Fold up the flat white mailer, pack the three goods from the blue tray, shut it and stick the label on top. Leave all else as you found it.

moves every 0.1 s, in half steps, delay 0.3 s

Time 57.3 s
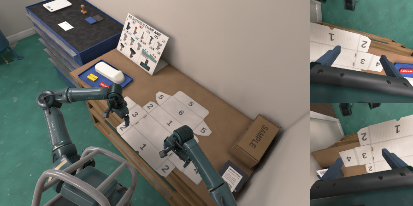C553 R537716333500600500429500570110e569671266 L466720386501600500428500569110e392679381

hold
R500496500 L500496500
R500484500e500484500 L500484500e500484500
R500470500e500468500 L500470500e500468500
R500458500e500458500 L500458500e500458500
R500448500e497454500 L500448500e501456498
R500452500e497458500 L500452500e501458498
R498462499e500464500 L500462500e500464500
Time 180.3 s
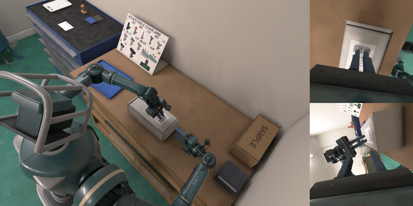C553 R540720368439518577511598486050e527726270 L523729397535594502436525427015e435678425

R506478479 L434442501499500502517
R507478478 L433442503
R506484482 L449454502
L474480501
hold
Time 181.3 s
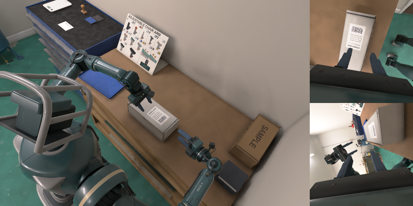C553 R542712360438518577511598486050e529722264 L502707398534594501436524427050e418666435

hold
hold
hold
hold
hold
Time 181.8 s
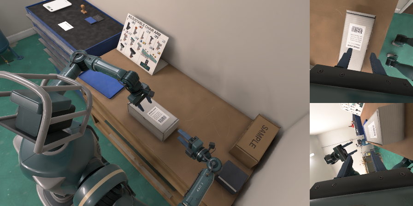C553 R542712360438518577511598486050e529722264 L502707398534594501436524427050e418666435

hold
hold
hold
hold
hold
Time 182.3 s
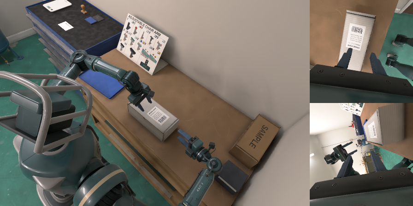C553 R542712360438518577511598486050e529722264 L502707398534594501436524427050e418666435

done
